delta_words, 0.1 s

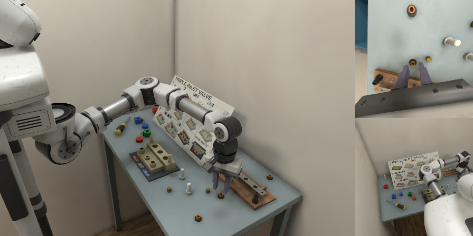R 152 604 649, 1 100 0, -87 1 49, 26. Base. Camera 646, 1 47 88, 100 -1 0

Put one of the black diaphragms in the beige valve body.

R right 1 down 5 near 1 tipaway 0 B500500500
